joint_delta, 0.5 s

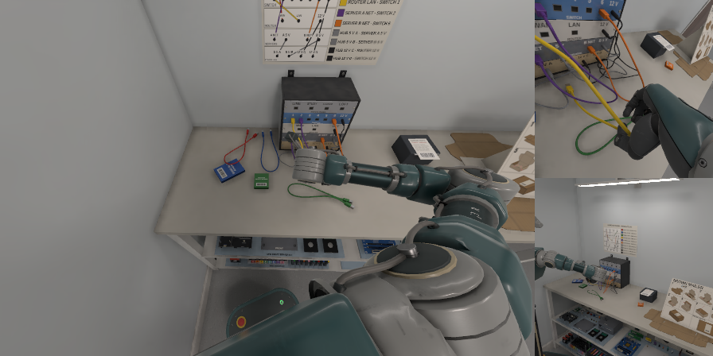R joints 30 68 -50 132 31 -109 139, 406 -314 104, 23 5 -97, 11 -99 -3, 4, tips 17 33 107, 18 60 108, 6 43 74, -10 40 66, -21 39 59. Torso joints 722. Base. Camera 119 -32 633, 53 -21 -82, -37 -93 0

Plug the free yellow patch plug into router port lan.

R481493536468663521483501t500500500i500500500m500500500r500500499l500500500 B500500500
